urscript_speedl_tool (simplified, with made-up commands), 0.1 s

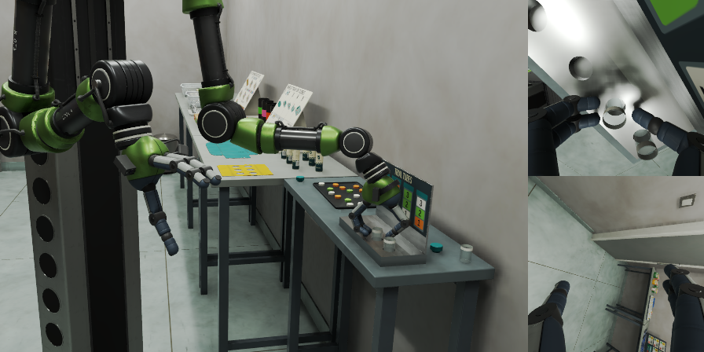R -107 254 731, 65 54 -54, 42 -84 -34, 126, tips 0 -75 146, 12 74 147, -12 74 147. L 284 456 1169, 0 100 0, 85 0 -53, 38, tips 0 28 129, 12 -27 131, -12 -27 130. Base. Camera 484, 1 26 97, 100 -3 0

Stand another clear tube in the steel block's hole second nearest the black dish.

right: speedl(in_tool([0.000, 0.000, 0.000, 0.00, 0.00, 0.00]), a=5)
right: rq_move(0)
right: set_thumb([0.000, 0.000, 0.000])
right: set_index([0.000, 0.000, 0.000])
right: set_middle([0.000, 0.000, 0.000])
left: speedl(in_tool([0.000, 0.000, 0.000, 0.00, 0.00, 0.00]), a=5)
left: rq_move(167)
left: set_thumb([0.000, 0.000, 0.000])
left: set_index([0.000, 0.000, 0.000])
left: set_middle([0.000, 0.000, 0.000])
set_base([0.000, 0.000, 0.00])
